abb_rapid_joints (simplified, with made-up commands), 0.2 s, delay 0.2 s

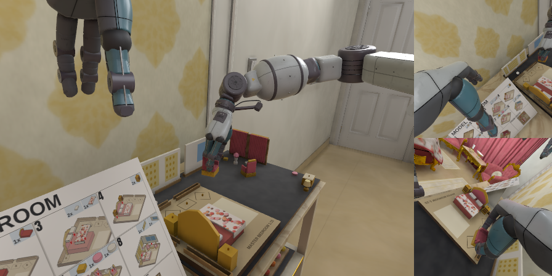R joints 124 32 -105 97 -53 52 110, 667 54 944, 9 9 -99, -45 89 4, 24, tips 21 27 153, 22 88 155, 9 56 79. L joints 90 108 -32 132 98 -75 33, 464 452 1228, 0 0 -100, -100 0 0, 119, tips 22 14 152, 30 -130 154, 6 -130 154. Torso joints 422. Base. Camera 130 564 1287, 70 -63 -34, -65 -76 5
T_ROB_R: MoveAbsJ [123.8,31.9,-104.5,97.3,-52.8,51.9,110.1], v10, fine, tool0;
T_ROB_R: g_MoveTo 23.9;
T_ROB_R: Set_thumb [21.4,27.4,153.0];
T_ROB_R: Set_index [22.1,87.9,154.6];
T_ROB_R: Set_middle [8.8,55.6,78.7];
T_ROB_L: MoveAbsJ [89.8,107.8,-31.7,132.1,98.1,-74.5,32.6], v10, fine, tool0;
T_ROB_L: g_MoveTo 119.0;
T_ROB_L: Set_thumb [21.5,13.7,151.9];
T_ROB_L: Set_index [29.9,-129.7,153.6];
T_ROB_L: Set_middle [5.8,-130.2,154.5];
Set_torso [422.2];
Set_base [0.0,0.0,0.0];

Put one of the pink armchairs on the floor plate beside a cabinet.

T_ROB_R: MoveAbsJ [119.7,18.6,-100.6,87.0,-50.3,61.6,97.8], v300, fine, tool0;
T_ROB_R: g_MoveTo 8.5;
T_ROB_R: Set_thumb [22.5,44.2,149.3];
T_ROB_R: Set_index [24.5,70.3,150.8];
T_ROB_R: Set_middle [8.8,55.7,78.7];
T_ROB_L: MoveAbsJ [89.9,108.0,-31.8,132.1,98.2,-74.3,32.5], v10, fine, tool0;
